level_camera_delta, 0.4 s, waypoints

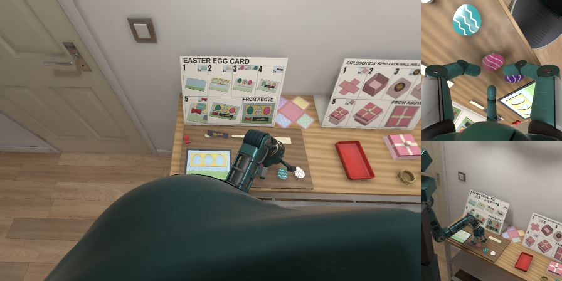R 202 758 295, -1 100 0, -96 0 -28, 45, tips 0 -31 136, 27 15 137, -26 15 137. Base. Camera 811, 0 88 47, 100 0 0

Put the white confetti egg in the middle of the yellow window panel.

R634503480500514499501t500500500i500500500m500500500 B500500500
